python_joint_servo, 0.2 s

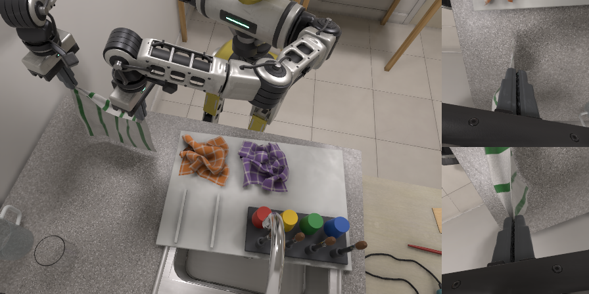R joints 125 38 -114 73 -64 97 -67, 510 -259 432, 0 -1 -100, 99 14 0, 2. L joints 105 -3 -81 59 99 -101 -18, 480 -64 410, 4 -5 -100, 99 14 3, 2. Torso joints 446. Base. Camera 730 299 1011, -41 -22 -89, -52 85 3
right.servo_j([2.188, 0.655, -1.993, 1.271, -1.116, 1.698, -1.170])
right.gripper.move(0.002)
left.servo_j([1.840, -0.047, -1.412, 1.036, 1.720, -1.767, -0.307])
left.gripper.move(0.002)
torso.move(0.446)
base.move(0.000, 0.000, 0.000)

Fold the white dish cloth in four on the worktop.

right.servo_j([2.220, 0.699, -2.010, 1.345, -1.101, 1.692, -1.024])
right.gripper.move(0.001)
left.servo_j([1.827, -0.039, -1.399, 1.027, 1.696, -1.722, -0.448])
left.gripper.move(0.001)
